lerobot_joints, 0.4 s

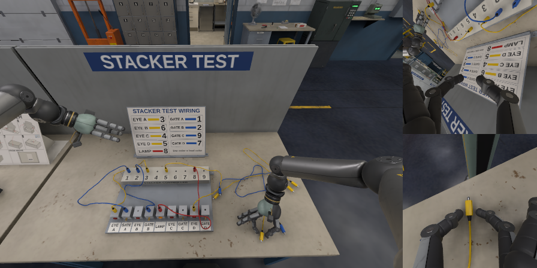R joints 67 43 -113 84 -69 21 60, 310 -260 17, -59 21 -78, 36 93 -3, 23, tips 0 -22 145, 23 102 129, 0 19 146, -23 103 129. L joints 79 63 -78 68 -69 40 -22, 614 365 314, 22 -73 -65, 61 62 -49, 23, tips 0 21 145, 23 -102 129, 0 -19 147, -23 -99 133. Torso joints 920. Base. Head 0 45. Camera 135 2 789, 70 0 -71, 0 -100 0
{"right_j1.pos": 66.9, "right_j2.pos": 42.6, "right_j3.pos": -113.2, "right_j4.pos": 83.6, "right_j5.pos": -69.2, "right_j6.pos": 20.6, "right_j7.pos": 60.5, "right_grip.pos": 18, "right_thumb_x.pos": 0.0, "right_thumb_y.pos": -21.7, "right_thumb_z.pos": 145.0, "right_index_x.pos": 23.0, "right_index_y.pos": 102.2, "right_index_z.pos": 129.1, "right_middle_x.pos": 0.0, "right_middle_y.pos": 18.8, "right_middle_z.pos": 146.0, "right_ring_x.pos": -23.0, "right_ring_y.pos": 103.0, "right_ring_z.pos": 128.7, "left_j1.pos": 78.5, "left_j2.pos": 63.2, "left_j3.pos": -77.9, "left_j4.pos": 68.2, "left_j5.pos": -68.9, "left_j6.pos": 39.8, "left_j7.pos": -22.0, "left_grip.pos": 18, "left_thumb_x.pos": 0.0, "left_thumb_y.pos": 21.1, "left_thumb_z.pos": 144.8, "left_index_x.pos": 23.0, "left_index_y.pos": -102.4, "left_index_z.pos": 129.1, "left_middle_x.pos": 0.0, "left_middle_y.pos": -19.4, "left_middle_z.pos": 146.6, "left_ring_x.pos": -23.0, "left_ring_y.pos": -98.6, "left_ring_z.pos": 132.7, "t1.pos": 920.2, "forward.pos": 0.0, "left.pos": 0.0, "turn_left.pos": 0.0, "pan.pos": 0.0, "tilt.pos": 45.0}

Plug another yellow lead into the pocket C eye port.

{"right_j1.pos": 66.6, "right_j2.pos": 42.4, "right_j3.pos": -113.4, "right_j4.pos": 83.2, "right_j5.pos": -68.7, "right_j6.pos": 20.3, "right_j7.pos": 60.3, "right_grip.pos": 2, "right_thumb_x.pos": 0.0, "right_thumb_y.pos": -14.7, "right_thumb_z.pos": 144.8, "right_index_x.pos": 23.0, "right_index_y.pos": 102.0, "right_index_z.pos": 129.4, "right_middle_x.pos": 0.0, "right_middle_y.pos": 12.9, "right_middle_z.pos": 146.6, "right_ring_x.pos": -23.0, "right_ring_y.pos": 102.0, "right_ring_z.pos": 129.6, "left_j1.pos": 78.6, "left_j2.pos": 63.2, "left_j3.pos": -77.9, "left_j4.pos": 68.2, "left_j5.pos": -69.0, "left_j6.pos": 39.7, "left_j7.pos": -21.9, "left_grip.pos": 18, "left_thumb_x.pos": 0.0, "left_thumb_y.pos": 21.0, "left_thumb_z.pos": 144.7, "left_index_x.pos": 23.0, "left_index_y.pos": -102.2, "left_index_z.pos": 129.4, "left_middle_x.pos": 0.0, "left_middle_y.pos": -19.5, "left_middle_z.pos": 146.6, "left_ring_x.pos": -23.0, "left_ring_y.pos": -102.0, "left_ring_z.pos": 129.3, "t1.pos": 919.6, "forward.pos": 0.0, "left.pos": 0.0, "turn_left.pos": 0.0, "pan.pos": 0.0, "tilt.pos": 45.1}
